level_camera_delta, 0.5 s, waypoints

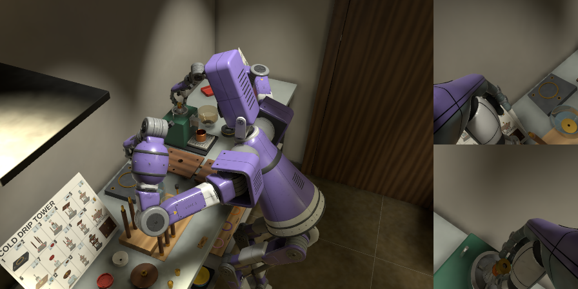R -182 1083 1647, 1 100 1, -92 1 39, 25, tips 14 27 123, 24 67 125, 6 67 125, -10 41 56. L -273 928 1039, 0 100 0, 85 0 -53, 43, tips 15 -18 124, 24 -75 126, 6 -76 125, -10 -40 66. Base. Camera 1313, 0 64 77, 100 -1 0

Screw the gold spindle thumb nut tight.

R499500500499389500504t501498501i500501500m500502501r500499509 L499500500500500500499t500499500i500501500r500500500 B500500500
